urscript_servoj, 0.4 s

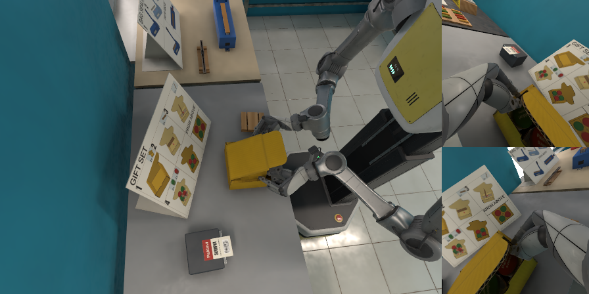R joints 3 17 -63 109 -48 -78 155, 481 -28 892, 70 50 -51, 49 -86 -16, 0, tips 17 39 135, 18 58 135, 7 49 68, -11 46 60. L joints -4 26 -54 116 -46 -68 153, 481 122 894, 71 -50 -50, -50 -85 16, 0, tips 16 -38 135, 20 -57 136, 7 -49 67, -11 -47 60. Torso joints 833. Base. Camera 708 416 1734, -10 -45 -89, -99 12 5
servoj([0.0502, 0.2900, -1.1037, 1.8991, -0.8352, -1.3693, 2.7115]) # right
rq_move(255) # right
set_thumb([0.017, 0.039, 0.135]) # right
set_index([0.018, 0.058, 0.135]) # right
set_middle([0.007, 0.049, 0.068]) # right
set_ring([-0.011, 0.046, 0.060]) # right
servoj([-0.0781, 0.4534, -0.9383, 2.0205, -0.7949, -1.1923, 2.6720]) # left
rq_move(255) # left
set_thumb([0.016, -0.038, 0.135]) # left
set_index([0.020, -0.057, 0.136]) # left
set_middle([0.007, -0.049, 0.067]) # left
set_ring([-0.011, -0.047, 0.060]) # left
set_torso([0.833])
set_base([0.000, 0.000, 0.0000])

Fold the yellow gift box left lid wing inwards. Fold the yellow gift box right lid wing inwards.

servoj([0.0515, 0.2919, -1.1035, 1.8989, -0.8262, -1.3599, 2.7122]) # right
set_thumb([0.016, 0.038, 0.134]) # right
set_index([0.018, 0.060, 0.135]) # right
servoj([-0.0765, 0.4560, -0.9366, 2.0187, -0.7807, -1.1775, 2.6660]) # left
set_thumb([0.016, -0.036, 0.135]) # left
set_index([0.018, -0.058, 0.136]) # left
set_ring([-0.011, -0.046, 0.060]) # left
set_base([0.000, 0.000, -0.0003])
